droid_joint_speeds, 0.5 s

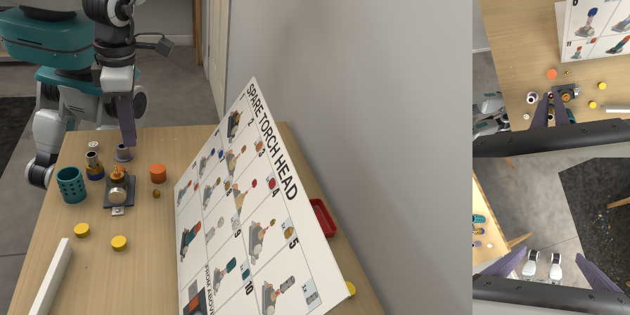R joints 123 13 -95 79 -58 98 -113, 439 -30 279, 0 0 -100, 0 -100 0, 128. L joints -13 119 1 104 116 -71 132, 385 463 111, -1 0 -100, 88 48 -1, 13. Torso joints 312. Base. Camera 880 829 547, -75 -21 -63, -32 95 6

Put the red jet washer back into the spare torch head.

[0.00, 0.00, 0.00, 0.00, 0.00, 0.00, 0.00, 0.00, -0.55, 0.18, 0.36, -0.33, 0.15, 0.10, -0.09, 1.00, 0.000, 0.000, 0.000, 0.000]
